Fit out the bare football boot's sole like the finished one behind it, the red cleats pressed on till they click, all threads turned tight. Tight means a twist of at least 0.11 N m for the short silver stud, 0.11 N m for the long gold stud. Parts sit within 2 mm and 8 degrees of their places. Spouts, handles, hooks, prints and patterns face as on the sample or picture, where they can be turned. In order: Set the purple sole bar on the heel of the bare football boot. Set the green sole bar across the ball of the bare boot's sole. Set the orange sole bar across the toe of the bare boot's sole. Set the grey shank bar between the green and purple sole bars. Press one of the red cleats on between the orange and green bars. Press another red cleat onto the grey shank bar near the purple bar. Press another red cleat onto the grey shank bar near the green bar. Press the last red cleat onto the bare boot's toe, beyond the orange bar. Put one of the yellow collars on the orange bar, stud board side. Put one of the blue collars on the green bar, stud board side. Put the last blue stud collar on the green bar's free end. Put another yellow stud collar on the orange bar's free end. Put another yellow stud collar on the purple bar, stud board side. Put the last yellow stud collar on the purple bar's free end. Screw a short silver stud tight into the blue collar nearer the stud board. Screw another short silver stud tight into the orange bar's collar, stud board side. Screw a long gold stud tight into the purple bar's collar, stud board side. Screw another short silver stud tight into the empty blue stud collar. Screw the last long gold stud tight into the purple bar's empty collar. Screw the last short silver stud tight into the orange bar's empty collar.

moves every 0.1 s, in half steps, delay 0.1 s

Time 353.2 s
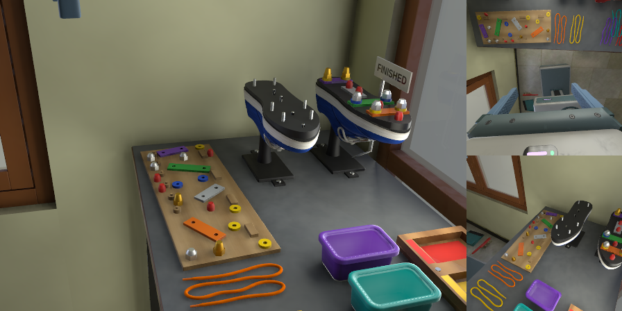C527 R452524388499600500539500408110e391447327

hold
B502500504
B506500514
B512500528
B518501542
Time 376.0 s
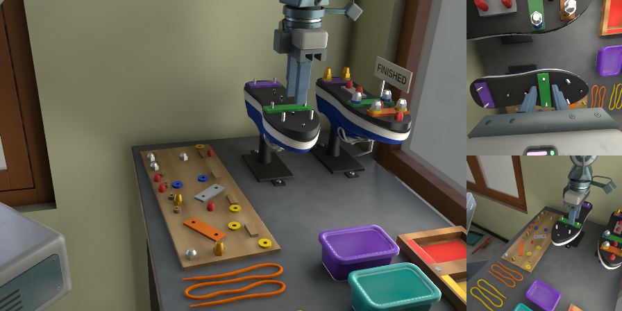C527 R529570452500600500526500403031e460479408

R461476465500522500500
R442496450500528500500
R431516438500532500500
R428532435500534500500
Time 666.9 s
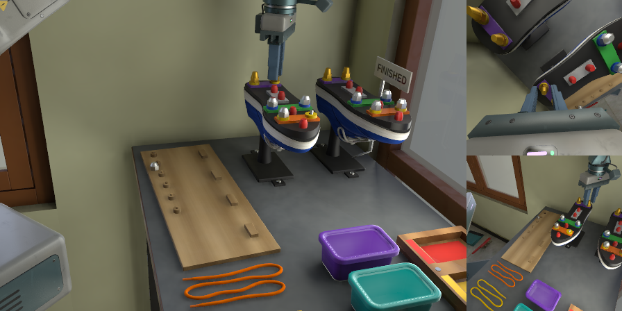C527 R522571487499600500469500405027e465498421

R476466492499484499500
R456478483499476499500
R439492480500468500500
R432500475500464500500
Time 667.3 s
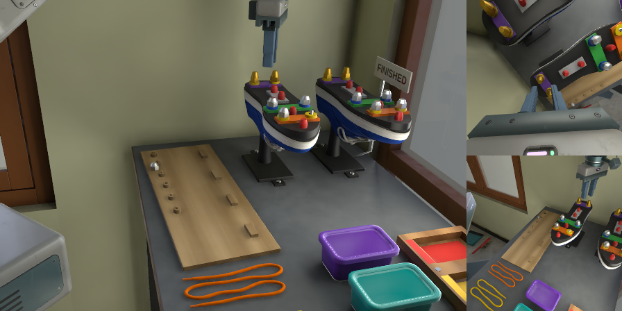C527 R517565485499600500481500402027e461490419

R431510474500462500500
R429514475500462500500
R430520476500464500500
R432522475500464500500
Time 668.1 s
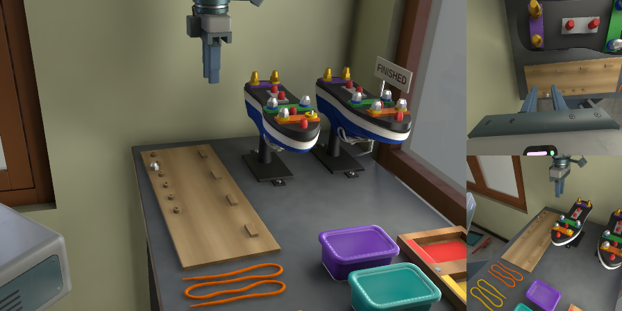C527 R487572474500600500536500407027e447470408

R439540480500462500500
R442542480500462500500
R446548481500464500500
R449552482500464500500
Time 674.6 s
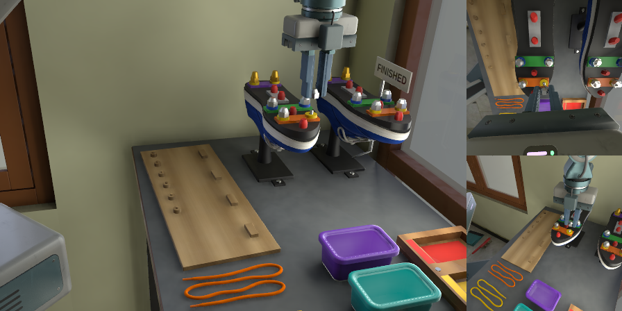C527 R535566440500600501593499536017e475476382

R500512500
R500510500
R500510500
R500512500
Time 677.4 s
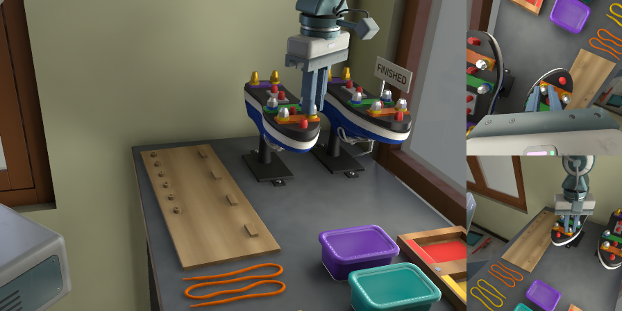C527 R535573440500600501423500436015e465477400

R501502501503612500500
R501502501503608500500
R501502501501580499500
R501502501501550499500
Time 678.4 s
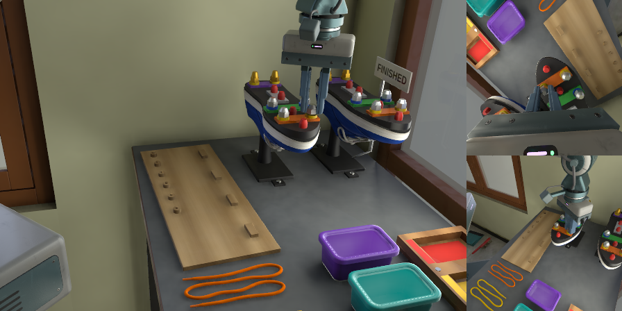C527 R535573440500600501404500526015e460478407

hold
R501500501500472500512
R501500501500442500500
R500500500499416499500
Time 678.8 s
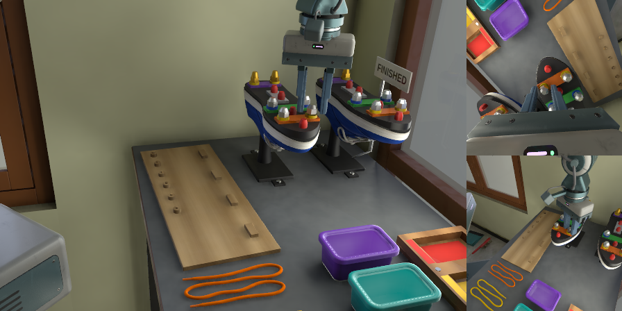C527 R535573441500600501401500513027e461478407

R500498500499398499500
R500496500499390499500
R500496500500388500500
R499498499500388500500
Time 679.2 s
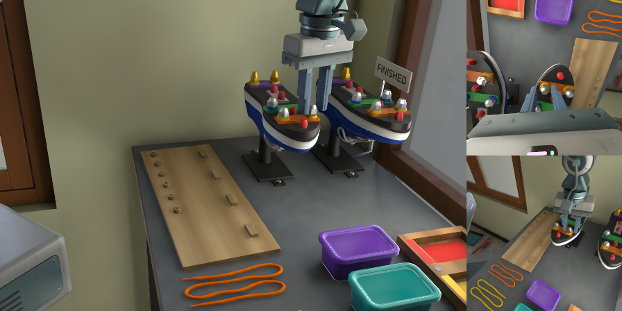C527 R535572441501600501419501441027e463477402

R500500500499388499500
R500500500497388500500
R500500500497388500500
R500500500499388499500
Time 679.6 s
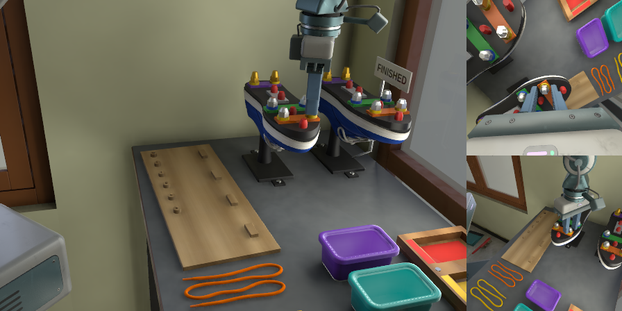C527 R535572441500600501489501401027e467476397

R500500500499388499500
R500500500497388500500
R500502500497388500500
R499502499499388501500e521504470
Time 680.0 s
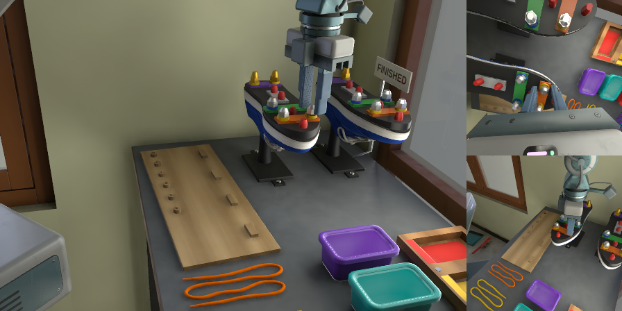C527 R535572441500600500566500425027e470476392

R499500499499388501500
R501500499499388499500
R501500501499388499500
R500500500499388499500
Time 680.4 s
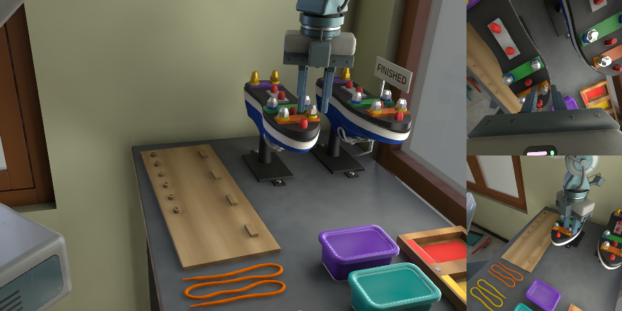C527 R535572440500600500600500499027e475477386

R501500499499388499500
R500500500497388500500
R499500501497390500500
R500500500499390501500e521514470
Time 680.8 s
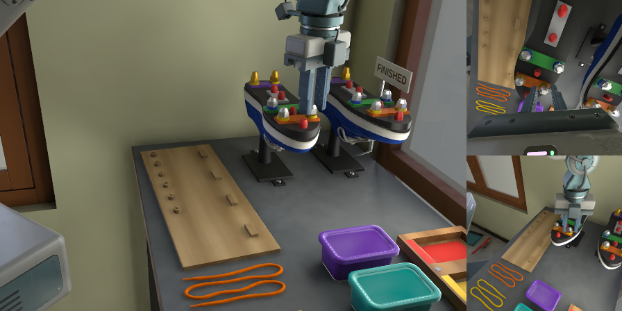C527 R535572441501600500568500574027e478479381

R500500500500388500500
R501500499499388499500
R499500501499398499500
R499502501500436500500
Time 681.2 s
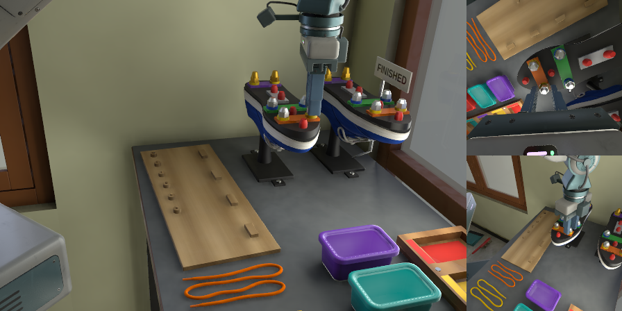C527 R535572441501600500492500600027e483482375

R500502500500476500500
hold
R500498500500500500473
hold
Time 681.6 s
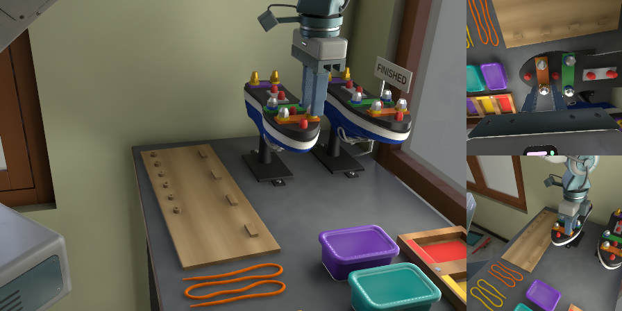C527 R535572441501600501473500596027e484483374

R500500500
hold
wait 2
R500500500500534500500
R500500500500570500500
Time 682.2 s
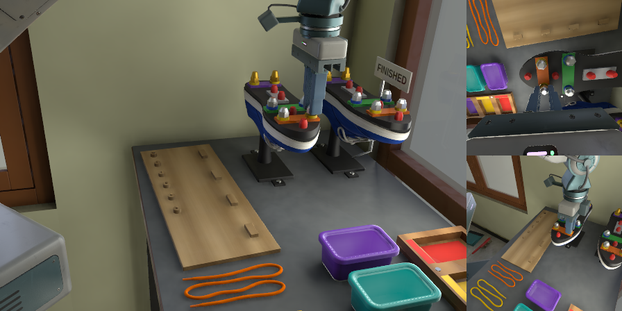C527 R535572441501600501476500597015e484483374

R500500500501594501500
R500500500501604501500
R500500500503610500500
R500500500503612500500
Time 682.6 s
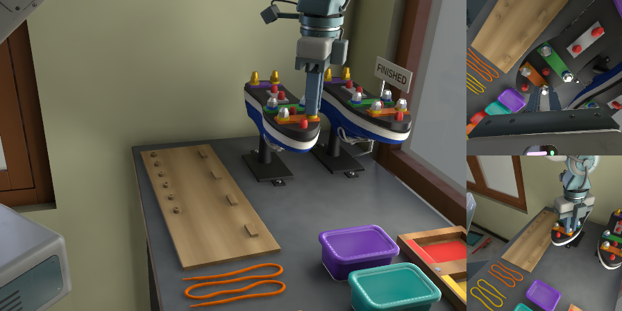C527 R535572440500600500545500589015e481481378

R500498500503612500500
R500498500501612499500e485492519
R499498501501612499500
R500498503503612500500
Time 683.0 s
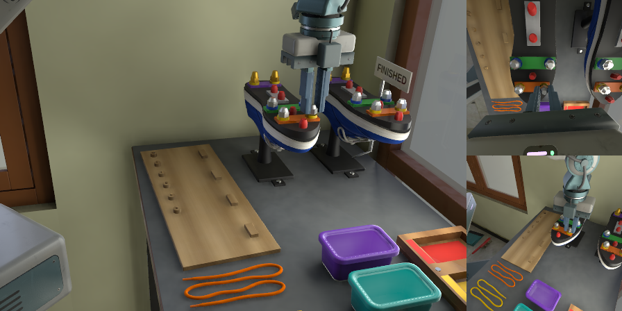C527 R535572440500600500596500526015e477478383

R501498501503612500500
R501498501503612500500
R501498501503612500500
R501498501503612500500
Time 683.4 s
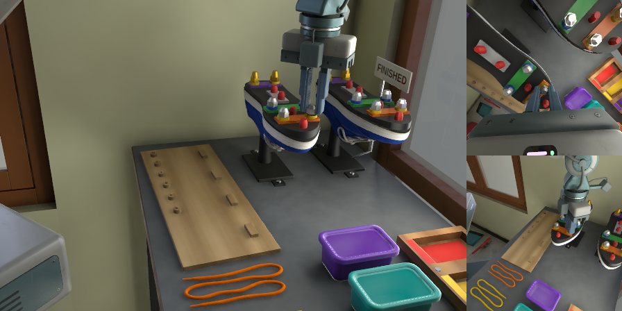C527 R534573440500600500584500446015e473477388

R501498501503612500500
R501498501503612500500
R501498501503612500500
R501498501503612500500
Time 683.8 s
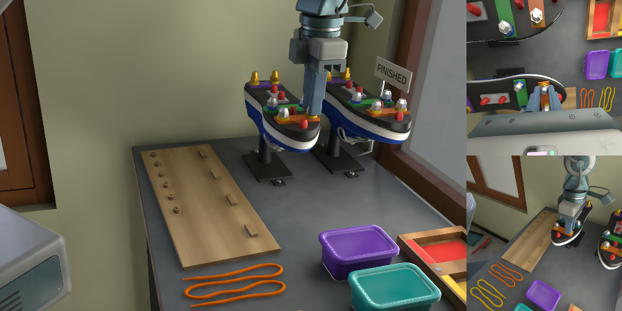C527 R534573440499600500517500401015e469476393

R501498501503612500500
R501498501501612499500
R501498501501612499500
R501498501503612500500
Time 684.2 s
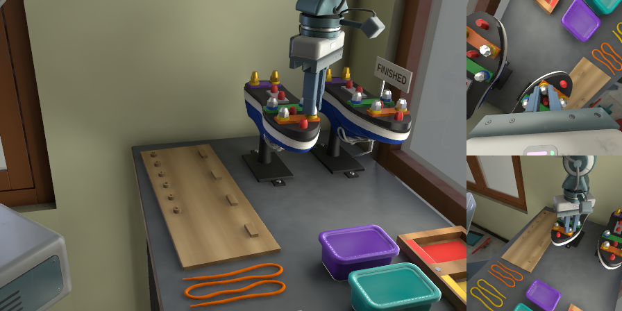C527 R534573441500600500438500421015e466477399

R501498501503612500500
R500498500503610500500
R500498500501604499500
R500498500501590499500
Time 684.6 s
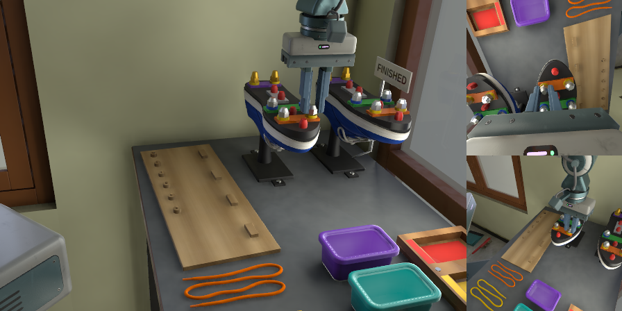C527 R535573441500600501400500492015e462478405

R500498500501554499500
hold
R500498500500502500500
R500498500500500500500
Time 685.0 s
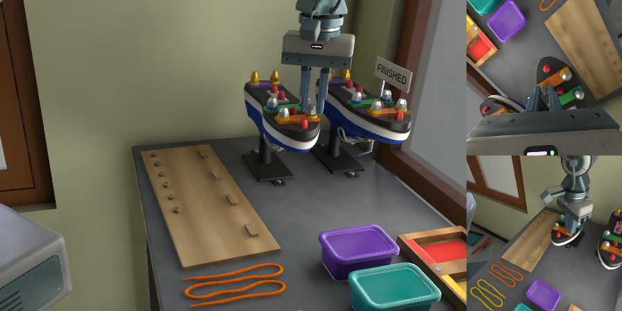C527 R535573441501600501403500525015e460479408

hold
R500498500500496500512
R500498500500474500500
R500500500500446500500
R500500500499418499500e514492474
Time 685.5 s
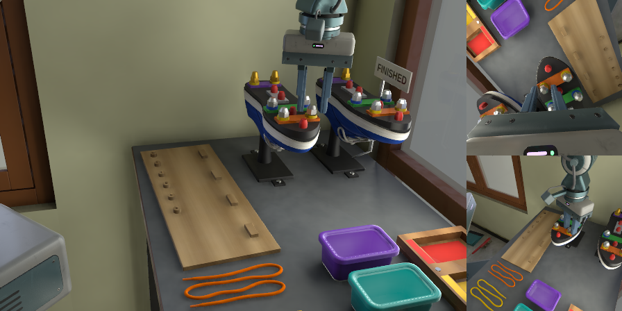C527 R535572441500600501401500512027e460478407

R500500500499398499500
R499500499499390499500
R499500499497388500500
R500500500497388500500
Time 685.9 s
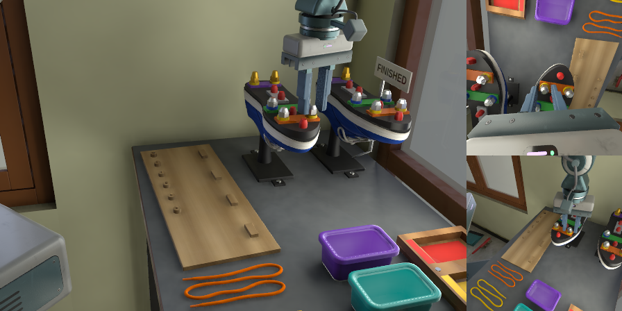C527 R535573441501600501420501441027e463477402

R501500499499388501500
R500500500500388500500
R500500500499388499500
R500500500499388499500
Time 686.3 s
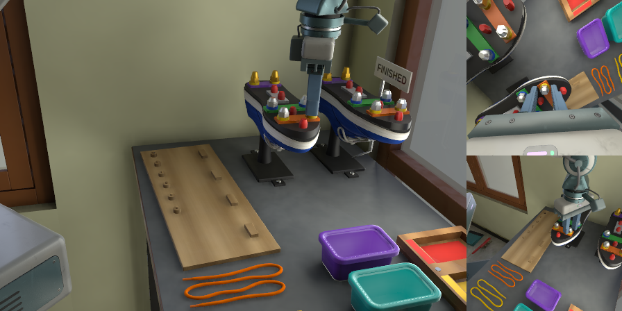C527 R535572441500600501490501401027e467476396

R500500500497388500500
R500500500497388500500
R500500500497388500500
R499500499497388500500
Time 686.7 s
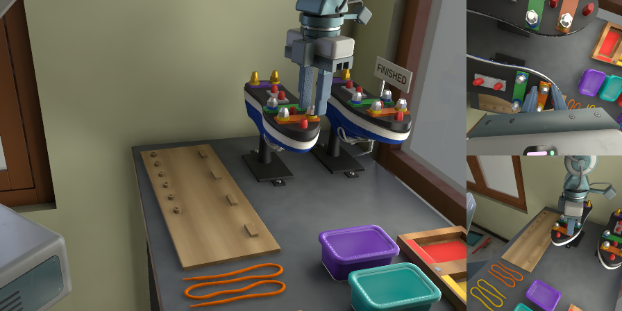C527 R535572441500600500567500426027e471477392

R499500499500390500500
R500500500500390500500e523506469
R501500499499388499500
R501500499499388499500
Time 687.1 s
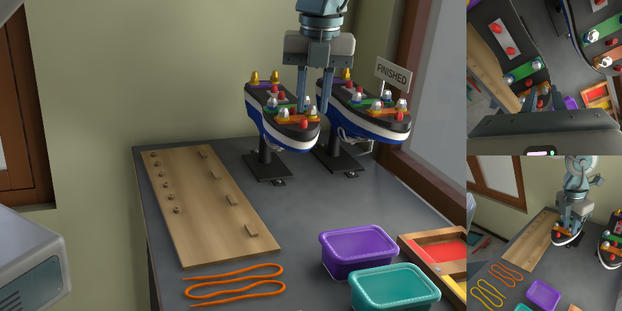C527 R535572441500600500600500499027e475477386

R499502501497388500500
R500502500497388500500
R500500500497388500500
R500498500499388499500
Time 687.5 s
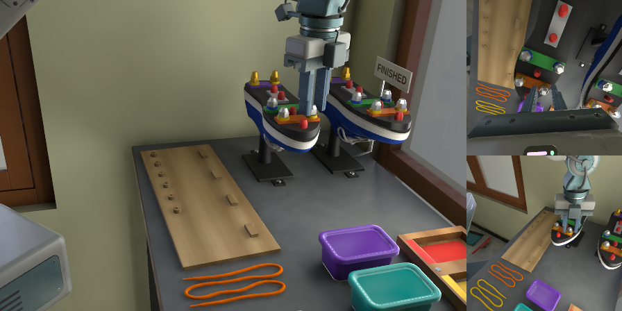C527 R535573441501600500567500574027e479479381

R500500500500388500500
R500502500499390501500
R500500500497398500500
R500500500499436499500
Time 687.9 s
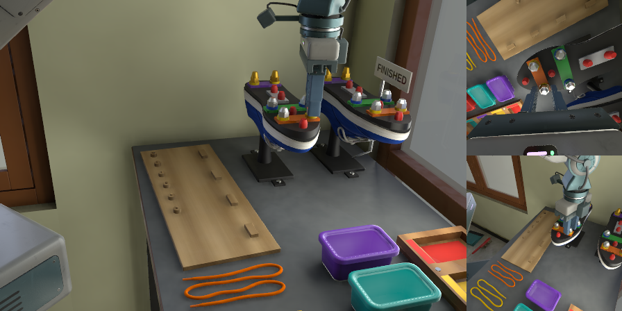C527 R535573441501600500492500600027e483482376

R500500500500476500500
hold
R500500500500500500473
hold
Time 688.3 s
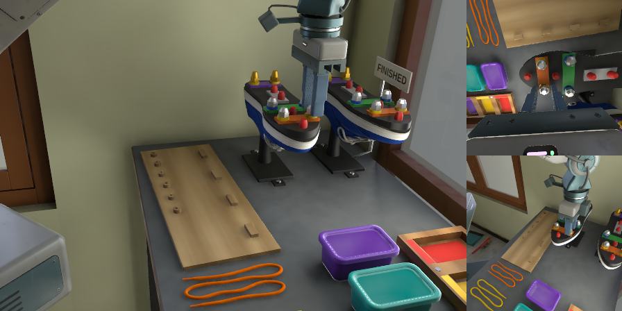C527 R535573441501600500472500596025e484483374

hold
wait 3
R500498500500534500500
R500498500503570500500e492492509
R500498500503594500500
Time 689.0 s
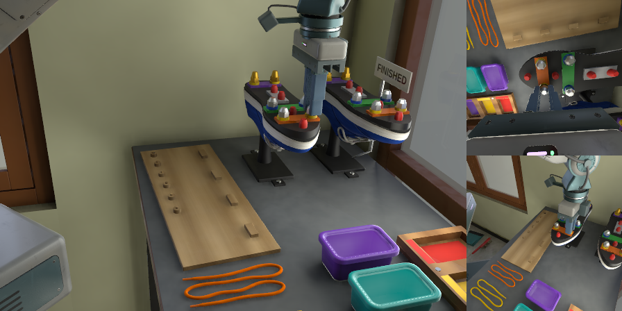C527 R535573441501600500482500598015e483483375

R500498500503604500500
R499498501503610500500
R499498501503612500500
R499498501503612500500
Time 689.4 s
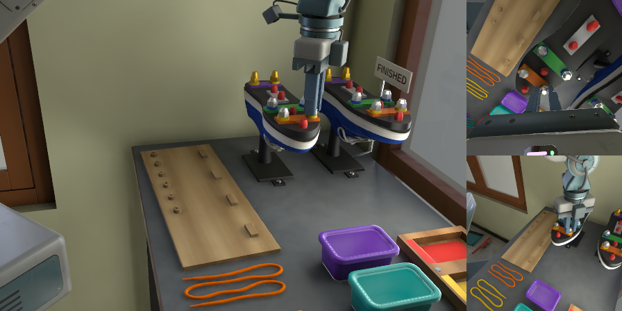C527 R535573440501600500554500584015e480480379

R499498501503612500500
R499498501503612500500
R501498501503612500500
R501498501503612500500
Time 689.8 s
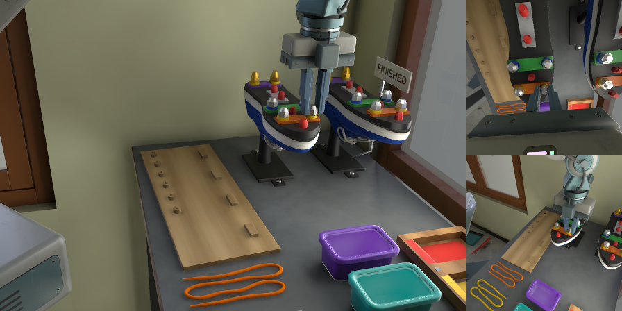C527 R535573440500600500599500517015e476478385

R501498501503612500500
R501498501503612500500
R501498501503612500500e486498518
R501498501503612500500
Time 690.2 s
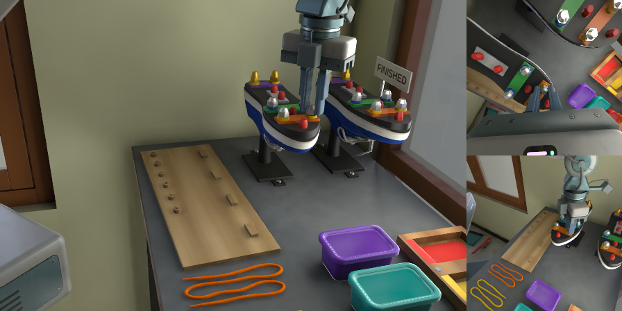C527 R534573440500600500579500438015e472477390

R501498501503612500500
R501498501503612500500
R501498501503612500500
R501498501503612500500
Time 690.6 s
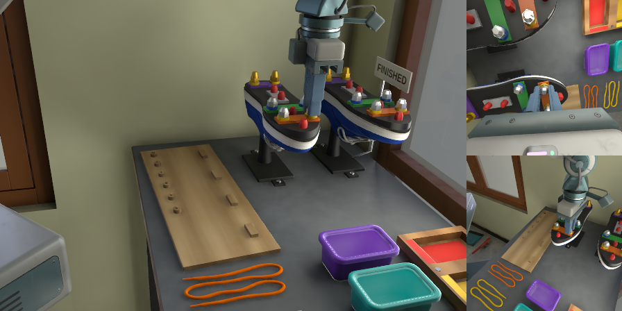C527 R534573440500600500507500400015e469477395

R501498501503612500500
R501498501503612500500
R501498501503612500500
R501498501503612500500
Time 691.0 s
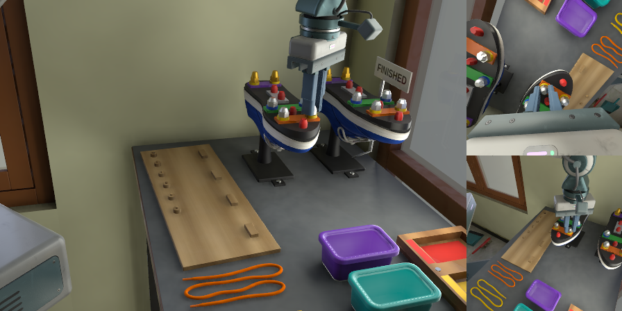C527 R534573441500600501431500428015e465477400

R500498500501610499500
R500498500501604499500
R500498500503592500500
R500498500501556499500
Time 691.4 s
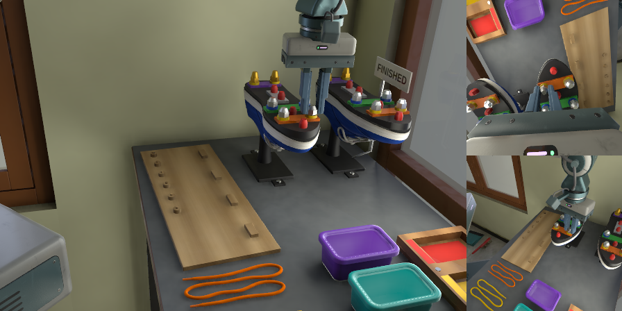C527 R535573441500600501400500500015e461478406

R500498500500520500500
hold
hold
R500498500500474500512
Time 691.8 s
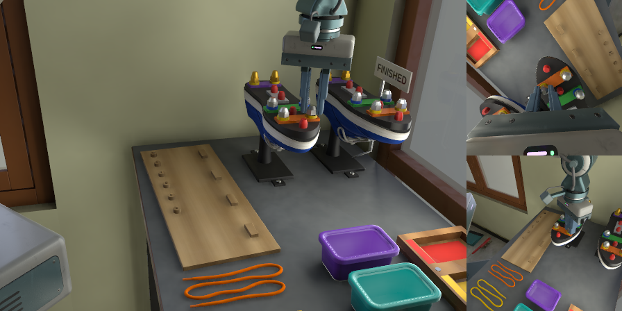C527 R535573441501600501403500525015e460479408

R500498500499444499500
R499498499499416499500
R499500499497398500500e519492470
R501500499497390500500
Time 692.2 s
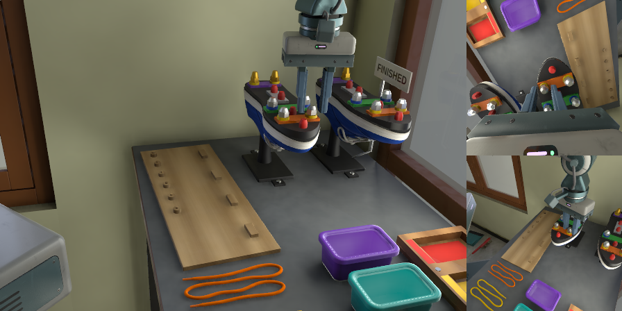C527 R535573441501600501401501489027e461478405

R501500499499388499500
R500500500500388500500
R500500500499388501500
R500502500497388500500
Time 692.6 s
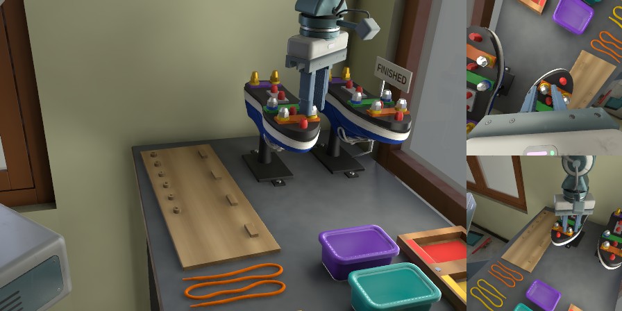C527 R535573441500600501441501419027e465476399

R500502500499388499500
R497500500499388499500
R499500499499388499500
R500500500497388500500
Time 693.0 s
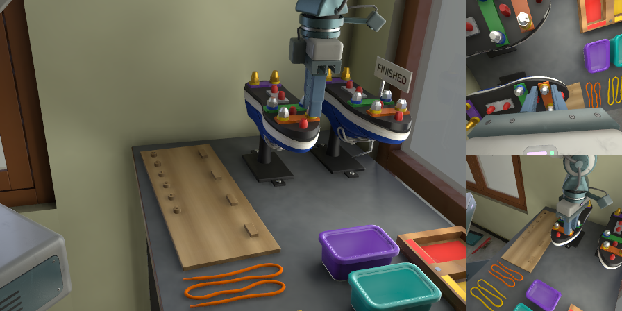C527 R535573441500600501520501402027e469476394

R501500499497388500500
R500500500497388500500
R500500500499388501500
R500500500499390501500
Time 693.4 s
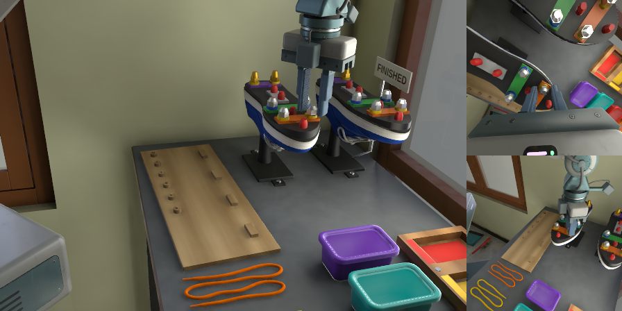C527 R535573441500600500586500450027e473477389

R501500499499390499500e521506470
R500500500499388499500
R500500500499388499500
R500500500497388500500
